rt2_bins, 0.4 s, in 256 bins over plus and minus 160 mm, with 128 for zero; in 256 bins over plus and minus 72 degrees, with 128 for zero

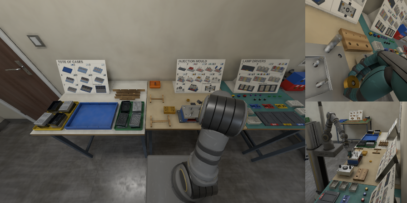R 435 -236 92, 0 0 -100, 60 -80 -1, 19, tips 12 23 104, 20 54 105, 5 56 104. Base. Head 0 48. Camera 18 159 675, 67 0 -74, 0 -100 0

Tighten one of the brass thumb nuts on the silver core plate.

0 129 127 129 128 127 54 243 128 124 130 129 130 129 128 131 129 128 128 128 128 128
